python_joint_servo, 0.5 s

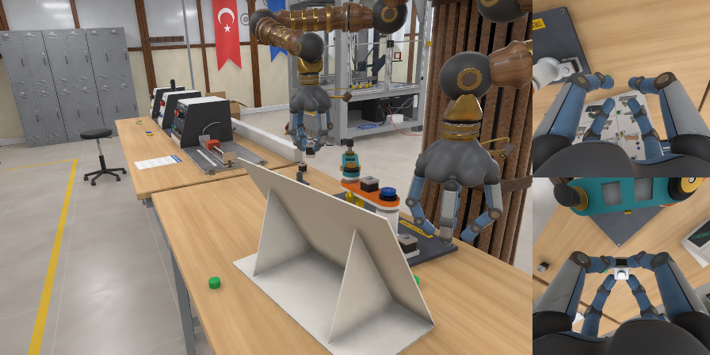R joints 31 92 -104 129 81 -78 87, 474 -29 210, 1 0 -100, 98 19 1, 35, tips 0 -27 179, 28 0 179, 0 28 179, -27 0 179. L joints 98 86 -112 132 72 -77 -10, 404 483 149, 0 0 -100, -69 73 0, 43, tips 0 31 179, 32 0 179, 0 -31 179, -31 0 179. Torso joints 408. Base. Camera 890 993 491, -24 -91 -33, -96 27 -6
right.servo_j([0.538, 1.598, -1.823, 2.243, 1.421, -1.356, 1.525])
right.gripper.move(0.035)
right.move_thumb(0.000, -0.027, 0.179)
right.move_index(0.028, 0.000, 0.179)
right.move_middle(0.000, 0.028, 0.179)
right.move_ring(-0.027, 0.000, 0.179)
left.servo_j([1.710, 1.504, -1.947, 2.300, 1.261, -1.341, -0.176])
left.gripper.move(0.043)
left.move_thumb(0.000, 0.031, 0.179)
left.move_index(0.032, 0.000, 0.179)
left.move_middle(0.000, -0.031, 0.179)
left.move_ring(-0.031, 0.000, 0.179)
torso.move(0.408)
base.move(0.000, 0.000, 0.000)

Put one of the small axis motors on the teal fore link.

right.servo_j([0.392, 1.599, -1.775, 2.377, 1.443, -1.407, 1.699])
right.gripper.move(0.020)
right.move_thumb(0.000, -0.021, 0.177)
right.move_index(0.021, 0.001, 0.176)
right.move_middle(0.000, 0.019, 0.175)
right.move_ring(-0.020, 0.001, 0.176)
left.servo_j([1.707, 1.495, -1.961, 2.293, 1.247, -1.336, -0.175])
left.gripper.move(0.044)
left.move_middle(0.000, -0.032, 0.179)
torso.move(0.414)
